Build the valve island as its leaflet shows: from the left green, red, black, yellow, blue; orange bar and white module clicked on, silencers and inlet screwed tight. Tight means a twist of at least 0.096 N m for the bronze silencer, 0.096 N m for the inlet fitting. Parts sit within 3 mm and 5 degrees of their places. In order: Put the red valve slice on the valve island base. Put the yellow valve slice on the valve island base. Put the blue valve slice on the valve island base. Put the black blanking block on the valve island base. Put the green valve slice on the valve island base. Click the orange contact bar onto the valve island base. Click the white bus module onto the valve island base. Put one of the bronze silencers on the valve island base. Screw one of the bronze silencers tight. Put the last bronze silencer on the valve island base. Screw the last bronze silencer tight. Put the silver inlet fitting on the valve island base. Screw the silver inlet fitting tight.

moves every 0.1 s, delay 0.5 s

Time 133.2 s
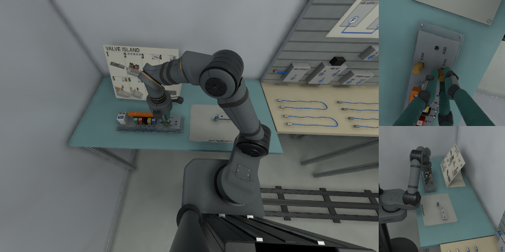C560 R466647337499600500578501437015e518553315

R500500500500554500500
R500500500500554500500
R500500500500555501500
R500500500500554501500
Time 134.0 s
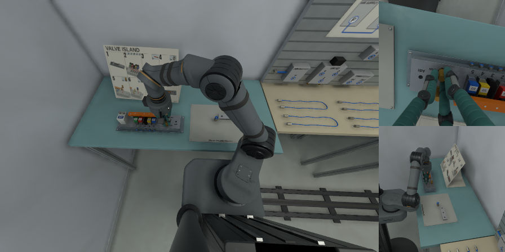C560 R466646337500600500430500429015e519556314

R500500500500554501500
R500499500500554500500
R500499500500554500500
R500499500500555500500e501508498
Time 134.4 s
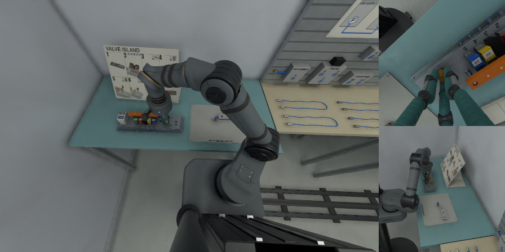C560 R466647337500600500400500505015e519559314

R500499500500555500500
R500499500500554501500
R500499500500550501510
R500499500500531500508
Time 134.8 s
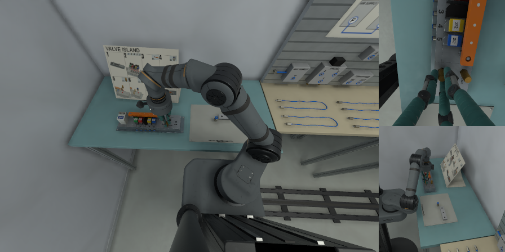C560 R466647337499600500436499577015e519560313

hold
R499501500500502500500
R500501500500496500500
R500500500500476500500
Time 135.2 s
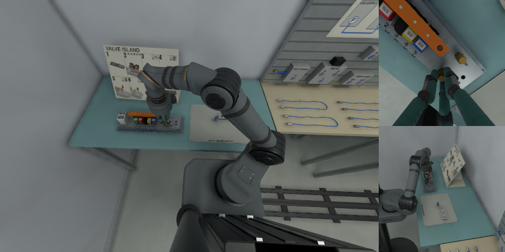C560 R466647337499600500515500599015e520563312

R500500500500456500500
R500500500500447500500
R500500500500446500500
R500500500500446500500
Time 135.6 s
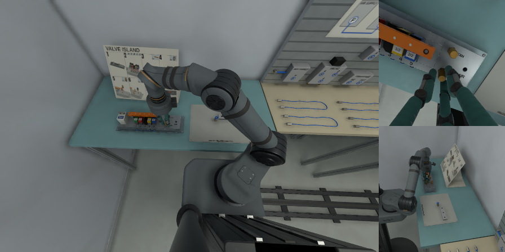C560 R466647337499600500542500591023e520564312

R500500500500446500500e500497501
R500500500500446500500
R501500500500446500500
R500500500501445500500
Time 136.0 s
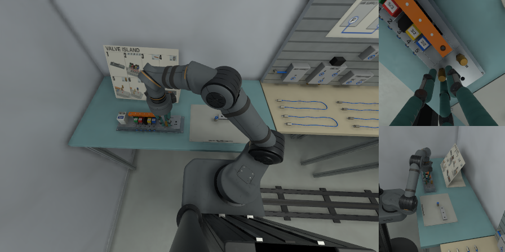C560 R466647337499600500487500599023e520562313

R500500500501445500500
R500499500500446499500
R500500500500446499500
R500500500500446500500e500500500
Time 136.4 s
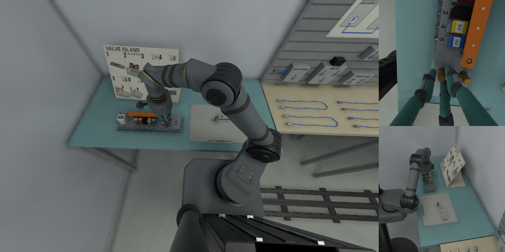C560 R466647337499600500418499557023e520560314

R500500500500446500500
R501500500500446500500
R500500500500446500500
R500500500500445500500
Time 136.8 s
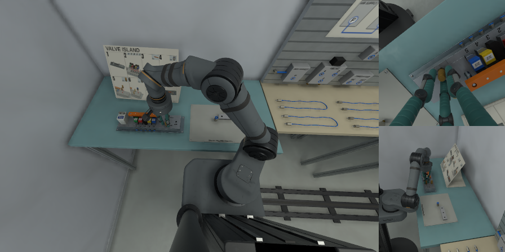C560 R466647337499600500403499477023e519557314

R500500500500445499500
R500500501501446500500
R500500500500446500500
R500500499500446499500
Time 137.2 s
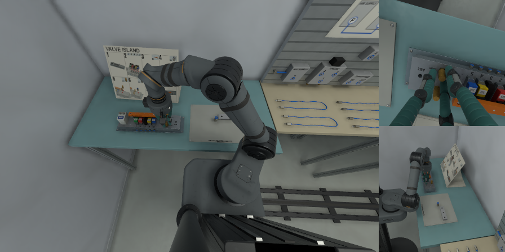C560 R466647337499600500452500412023e519556314

R499500500501446500500e499502499
R500500500500445500500
R501500500500445500500
R500500500500446500500
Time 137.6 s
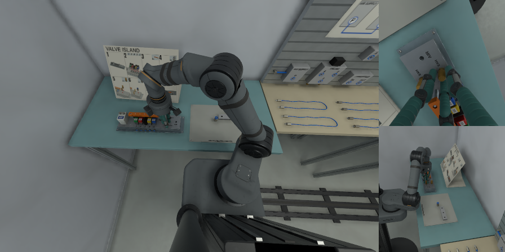C560 R466647337499600500533501406023e519554315

R500500499500450499500
R500500500501469500500
R500500500501489500500
hold
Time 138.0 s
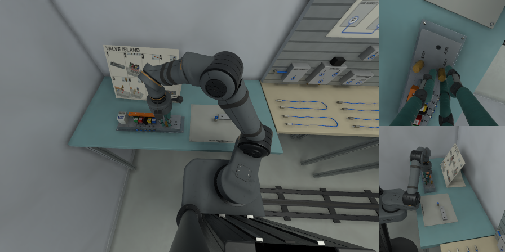C560 R466647337499600500592501462023e518554315

R500500500500501500489
hold
R500500500
hold
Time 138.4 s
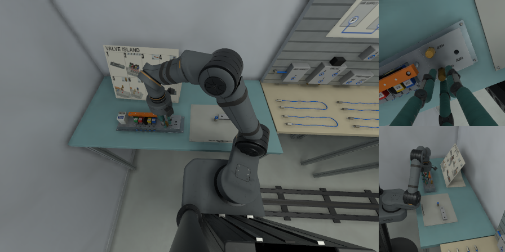C560 R466647337499600500596501528023e518552315

R500500500500500500494
hold
hold
hold
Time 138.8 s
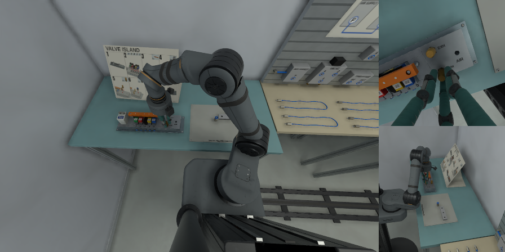C560 R466647337499600500596501530017e518552315

R500500500500523500500
R500500500499546500500
R500499500499554500500
R500499500500555500500
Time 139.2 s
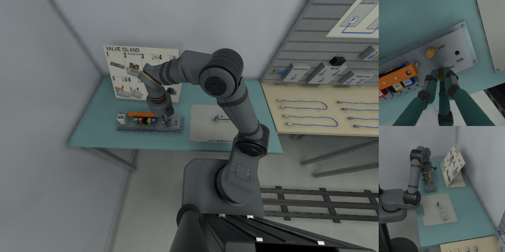C560 R466647337499600500596501529015e518552315

R500499500500554500500
R500499500500554500500
R500499500500554500500
R500499500500554500500e502507498
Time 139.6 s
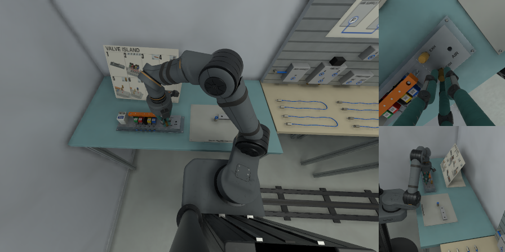C560 R466647337499600500599501485015e518553315

R500499500500555501500
R500499500500555501500
R500499500500554501500
R500499500499554500500
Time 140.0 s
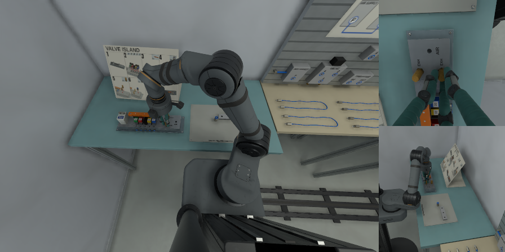C560 R466647337500600500555501416015e518553315

R500499500499554500500
R500499500500555500500e502506498
R500499500500555500500
R500499500500555501500
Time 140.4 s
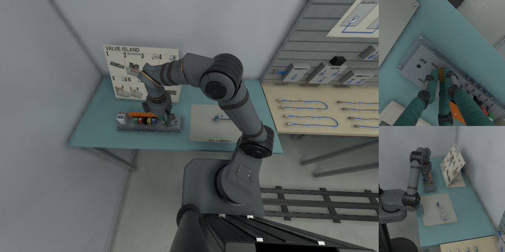C560 R466646337499600500475500403015e518555314

R500499500500554501500
R500499500500554500500
R500499500500554500500
R500499500500554500500
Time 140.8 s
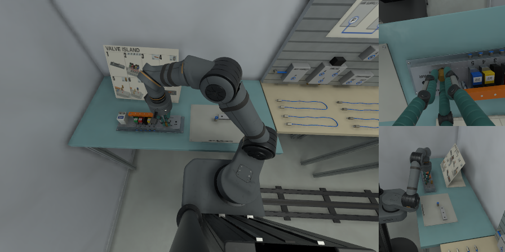C560 R466647337500600500411500454015e519557314

R500499500500555500500e502506498
R500499500500554500500
R500499500500554500500
R500499500500555500500
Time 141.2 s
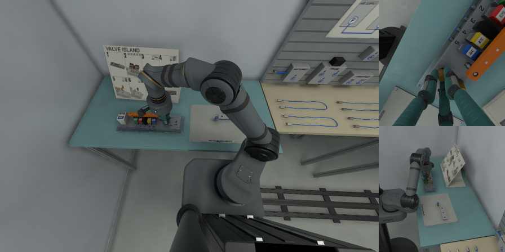C560 R466647337499600500406500535015e519559314

R500499500500555500500e501507498
R500499500500550500500
R500499500500531500500
R500499500500511500500
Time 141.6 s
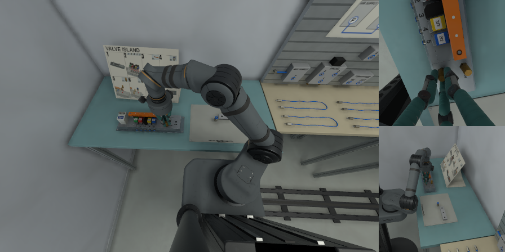C560 R466647337499600500463500593015e520561313

hold
hold
hold
hold
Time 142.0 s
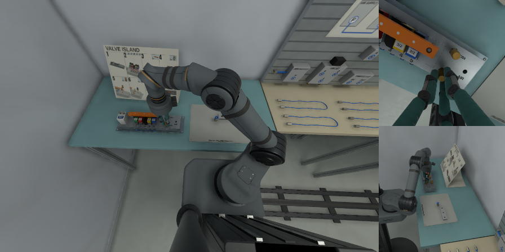C560 R466647337499600500538500593015e520563313

R500498500
hold
hold
R500498500500500500511
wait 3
R500501500500488500500
R500501500500467500500
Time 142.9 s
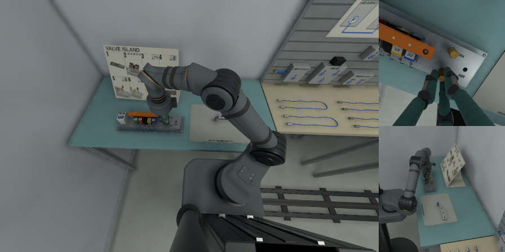C560 R466647337499600500542500591015e520563312

R500501500500453500500
R500502500500449500500
R500502500500448500500
R500501499500448500500
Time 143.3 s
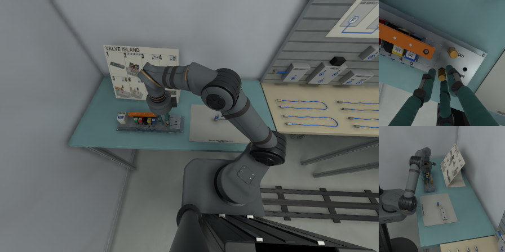C560 R466646337499600500542500591026e520563313

R500501500501448500500e498499500
R500502500501449500500
R500502500500449500500
R500502500500448500500
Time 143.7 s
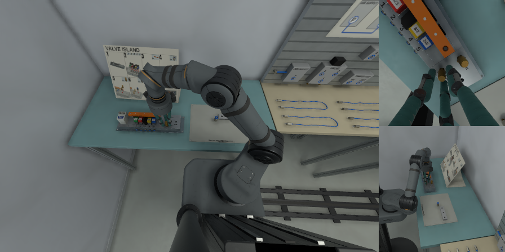C560 R466647337499600500480500598026e520561313

R500502500500449500500
R500501500500449500500
R500501500500448500500
R500502500500448499500
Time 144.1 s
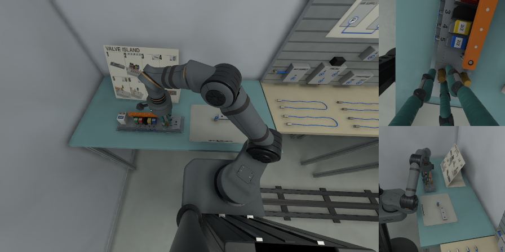C560 R466648337499600501416499555026e519560313

R501502500500449499500e498500501
R500501500500449500500
R500501500500449500500
R500502500500448500500
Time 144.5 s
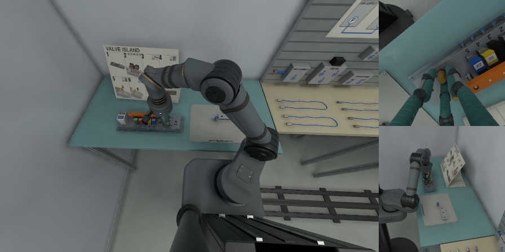C560 R466649337499600500402499479026e519558314

R500502500500448500500
R500501500500449500500
R500501500500461500474
R500501500500482500500
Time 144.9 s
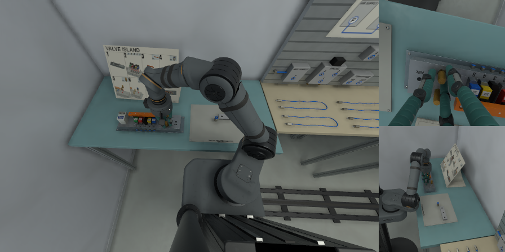C560 R466649337499600500447500415026e518557315

hold
R500500500
hold
hold
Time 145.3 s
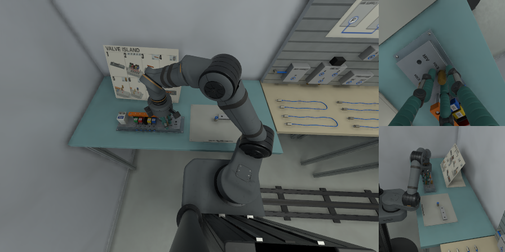C560 R466650337499600500523500403026e518555315

hold
hold
R500500500500510500500
R500500500500529500500e501504499
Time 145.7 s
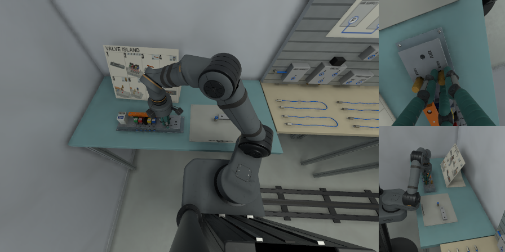C560 R466650337499600500539500408017e518555315

R500500500500543500500
R500500500500547500500
R500499500500547500500
R500499500500547500500
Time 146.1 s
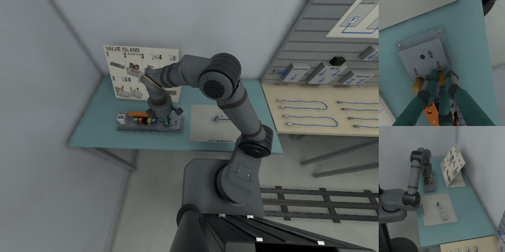C560 R466650337499600500538500408016e518555315

R500499500500547500500
R500499500500546500500e500507499
R500499500500546500500
R500499500500547501500
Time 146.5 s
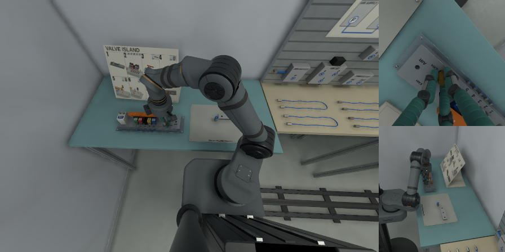C560 R466650337499600500483500402016e518556315

R500499500500547501500
R500499500500547500500
R500499500500547500500
R500499500500547501500
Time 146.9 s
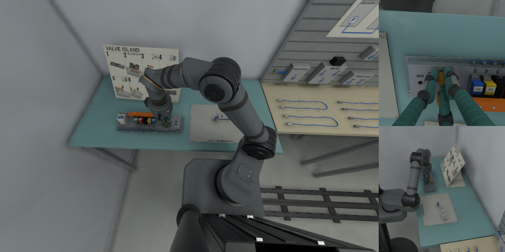C560 R466650337500600500422500437016e518558314

R500499500500544500500
R500499500500539500500
R500499500500532500500
R500499500500526500500e502506498
